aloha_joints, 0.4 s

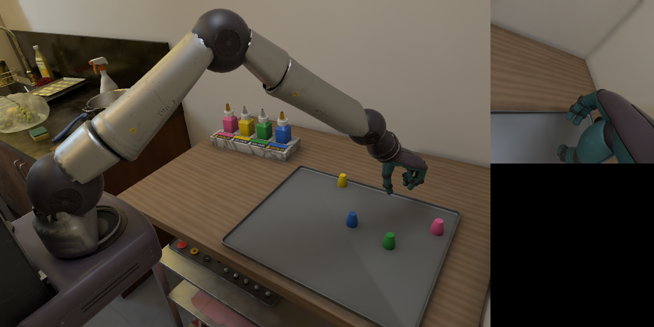R joints 29 60 -9 69 25 13 -19, 650 -377 81, 3 -2 -100, 83 -56 4, 38, tips 15 21 125, 24 73 125, 6 73 125, -10 40 66, -21 39 60. Torso joints 771. Base. Camera -98 -552 627, 63 57 -53, 62 -78 -11
[0.505, 1.050, -0.152, 1.199, 0.431, 0.229, -0.330, 0.39, 0.015, 0.021, 0.125, 0.024, 0.073, 0.125, 0.006, 0.073, 0.125, -0.010, 0.040, 0.066, -0.021, 0.039, 0.060, 0.771, 0.000, 0.000, 0.000]

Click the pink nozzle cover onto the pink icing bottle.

[0.736, 1.178, -0.032, 0.991, 0.423, 0.312, -0.509, 0.39, 0.015, 0.021, 0.125, 0.024, 0.072, 0.126, 0.006, 0.073, 0.126, -0.010, 0.040, 0.067, -0.021, 0.039, 0.060, 0.772, 0.000, 0.000, 0.000]
